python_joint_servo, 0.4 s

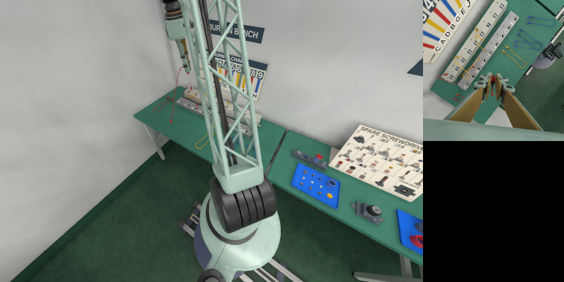R joints 37 33 85 -7 65 -62, 662 -521 1253, -10 -7 -99, -49 87 -1, 12. Torso joints 224. Base. Camera 23 147 1648, 36 -52 -78, -82 -57 0
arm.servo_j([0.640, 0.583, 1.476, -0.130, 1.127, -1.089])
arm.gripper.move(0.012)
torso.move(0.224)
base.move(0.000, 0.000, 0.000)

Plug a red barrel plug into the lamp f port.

arm.servo_j([0.762, 0.522, 1.701, -0.033, 0.926, -1.110])
arm.gripper.move(0.000)
